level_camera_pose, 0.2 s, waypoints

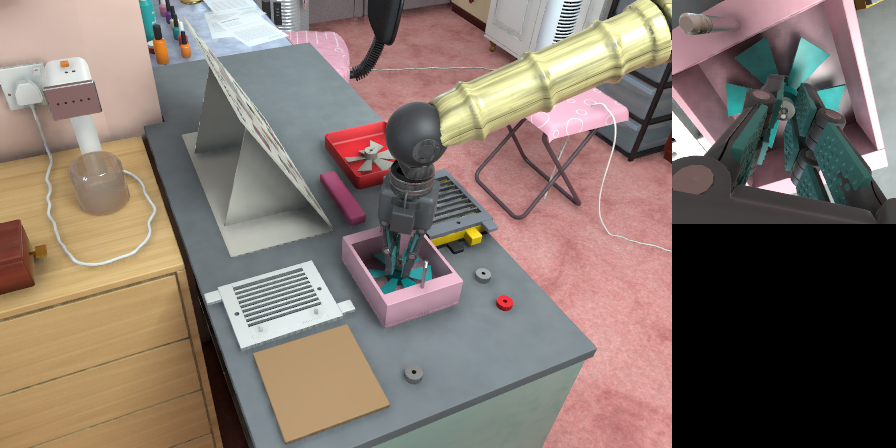R 117 651 671, 0 100 0, 96 0 -29, 13. Base. Camera 705, 1 65 76, 100 -2 0
R529663418500600500596500471013 B500500500

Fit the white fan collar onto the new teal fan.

R529663418500600500596500471028
